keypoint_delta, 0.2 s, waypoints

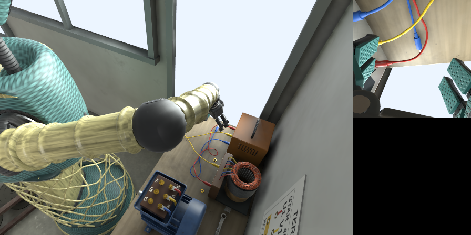R 219 829 682, 31 94 12, -52 6 85, 96. Camera 1709, 1 76 64, 100 -2 0

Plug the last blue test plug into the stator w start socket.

R496498519522487485462521470
